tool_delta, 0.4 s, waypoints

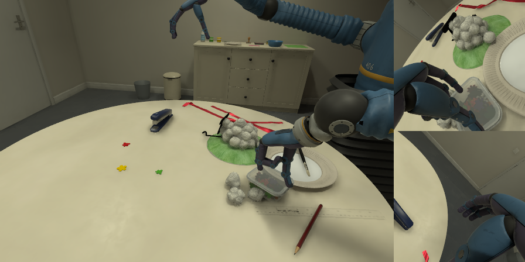R -22 94 968, 0 100 0, -99 0 16, 116, tips 15 -27 139, 23 111 142, 6 111 142, -11 111 137. L 208 371 452, 0 100 0, 66 0 -75, 45, tips 15 1 143, 15 -83 142, 7 -35 80, -9 -31 70. Camera 433, 1 48 88, 100 -2 0

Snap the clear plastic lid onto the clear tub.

R500500500500500500500 L501493502500500500501t500500500i500500500m500500500r500500500
